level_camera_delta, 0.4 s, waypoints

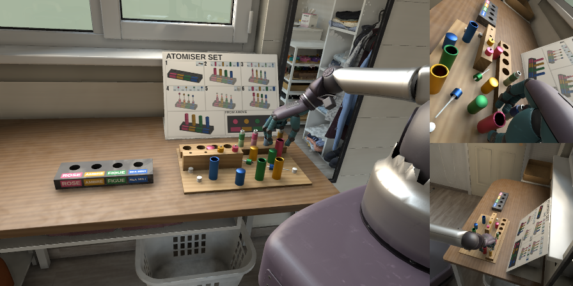R 229 414 810, -5 100 0, -99 -5 11, 36, tips 15 21 125, 23 73 126, 6 72 125, -10 40 66, -21 39 60. Camera 479, 3 47 88, 100 -7 0

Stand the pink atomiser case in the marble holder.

R500503500500500500492t500508500i500493500m500494500r500500500l500500500
